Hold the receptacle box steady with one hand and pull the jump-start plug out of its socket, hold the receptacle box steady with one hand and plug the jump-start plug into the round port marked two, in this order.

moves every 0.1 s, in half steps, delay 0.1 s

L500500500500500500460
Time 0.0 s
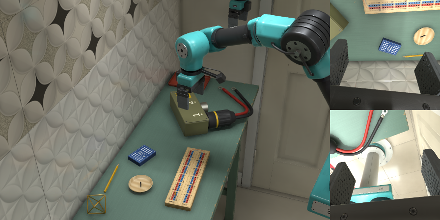C534 R577688690500600500552500585094 L520699559500600500448500415094

R498502496 L501502502500498500460
R498504492500498500500 L501502506501494497460
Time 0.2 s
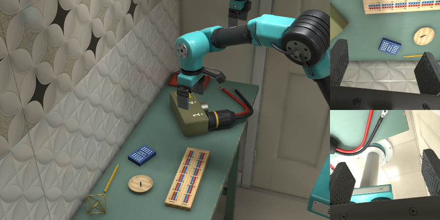C534 R577688690500600500552500585094 L520699559500600500448500414084

R495508482500494500500 L501506515504484495460
R493512470501492502500 L503510523505476493460
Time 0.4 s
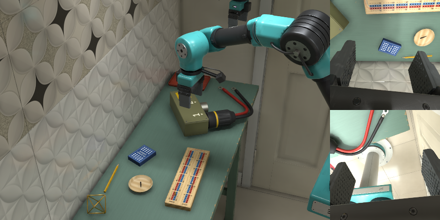C534 R576690687500600500550500587094 L521700561502600502455503411061

R489518456501488502500 L503514532506466490460
R485522445499484503500 L503518541510456488500
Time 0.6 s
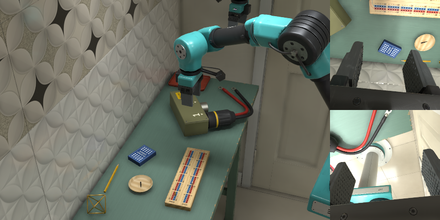C534 R575692682499600501545500589094 L521702565506600505469507405043

R482528435499482503500 L504524547511448486500
R484530434501482502500 L504524552511446486500
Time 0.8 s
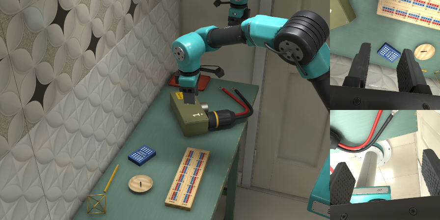C534 R574694677499600500541500591094 L521704569509599509484511402030

R481534433501480502500 L505526554512444485500
R483534432499480503500 L504526552512444485500
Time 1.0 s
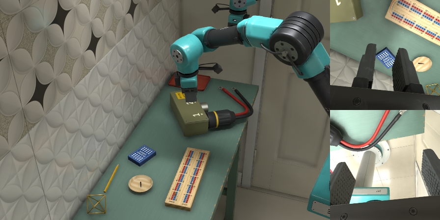C534 R571699667498600501532500595094 L522707577512598518511516402026

R484536434499480503500 L503528550512444485500
R484536434499480503500 L503530550512444485500
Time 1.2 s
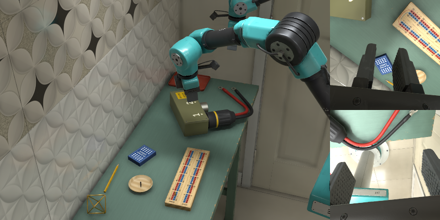C534 R570702662497600501526500597094 L522710581513596523528519406026

R482540435499480503500 L501530551512444485500
R482542435499480503500 L500530549512444485500
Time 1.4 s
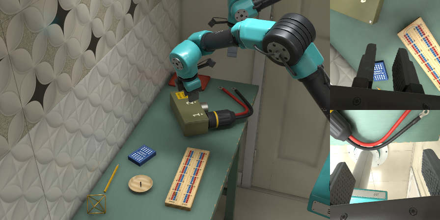C534 R568706655496600500518501598094 L522713586513594530548520415026

R483544437501480502500 L501532546511444486500
R485544436501480502500 L501534546512442485500
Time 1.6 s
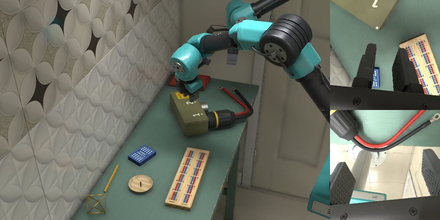C534 R566711647495600500511500599094 L522716592512592537567520428026

R485546440499482503500 L500536545512444485500
R485550440499480503500 L500538543512442485500
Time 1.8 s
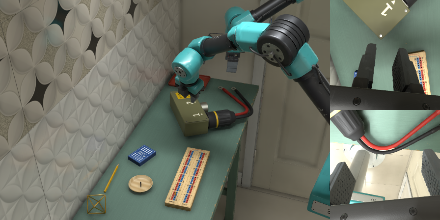C534 R564716641495600500504500600094 L523720597509590543582518445026

R484552443499480503500 L501538542512444485500
R486554446499480503500 L499540538512444485500
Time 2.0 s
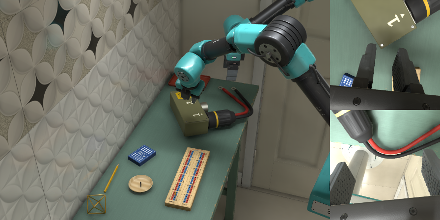C534 R562723633493600499494501600094 L523726602503587549594514470026

R488554450499482503500 L499540537511444486500
R490552454501482502500 L500538531510450488500
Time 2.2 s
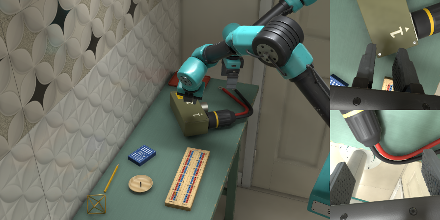C534 R561728629493600499489501599094 L522729606498585552598510486026

R492546462501484502500 L499534525510458488500
R493542468499486503500 L499532521509462491500
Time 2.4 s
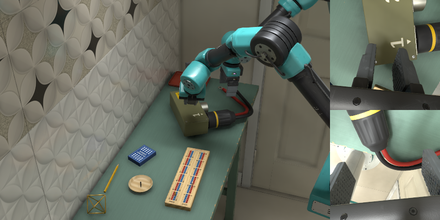C534 R560734624492600498481500598094 L522734609492583555600505507026

R494534476499490503500 L499526516507468492500
R495528482500492500500 L499518512505476493500
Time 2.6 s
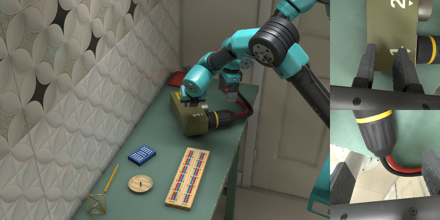C534 R559737622492600498478500598094 L522736610489583555599503515026

R496520488500494500500 L499514507503482496500
R497512495 L501510506502488499500
